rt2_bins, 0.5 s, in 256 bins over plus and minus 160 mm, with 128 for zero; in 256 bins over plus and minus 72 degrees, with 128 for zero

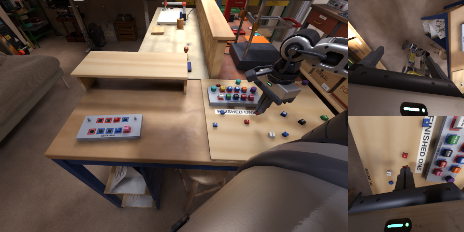R 228 -481 79, -1 0 -100, 94 -33 -1, 2. L 290 340 315, 0 0 -100, 30 -96 0, 110. Base. Head -34 49. Camera 104 -44 439, 55 -37 -75, -56 -83 0

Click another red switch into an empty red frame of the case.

0 213 195 135 128 128 123 255 128 128 128 128 128 128 0 128 128 128 128 128
